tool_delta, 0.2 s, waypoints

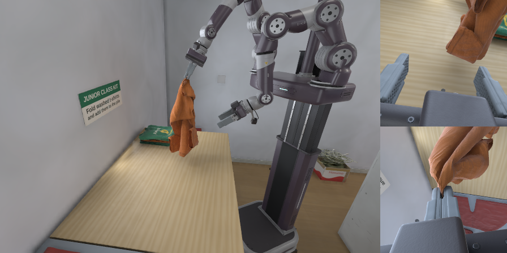R -12 141 931, -43 89 -17, 90 42 -12, 3. L 157 333 830, -79 59 15, 20 2 98, 94. Base. Camera 647, 1 40 91, 100 -2 0

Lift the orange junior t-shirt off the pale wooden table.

R500500500500500500498 L500500500500500500501 B500500500
